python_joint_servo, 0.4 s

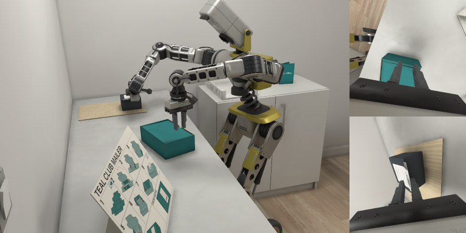R joints 107 56 -133 92 63 -103 54, 411 -517 899, -22 -79 -57, 21 53 -82, 16. L joints 111 25 -115 77 113 -80 -48, 526 143 956, 0 0 -100, 100 -5 0, 28. Torso joints 360. Base. Camera 1290 1263 1534, -51 -78 -37, -82 57 -5
right.servo_j([1.869, 0.975, -2.324, 1.599, 1.101, -1.806, 0.935])
right.gripper.move(0.016)
left.servo_j([1.946, 0.438, -2.015, 1.336, 1.969, -1.393, -0.837])
left.gripper.move(0.028)
torso.move(0.360)
base.move(0.000, 0.000, 0.000)

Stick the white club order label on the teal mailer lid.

right.servo_j([1.868, 0.983, -2.305, 1.602, 1.097, -1.821, 0.927])
left.servo_j([1.944, 0.438, -2.016, 1.337, 1.968, -1.390, -0.837])
torso.move(0.361)
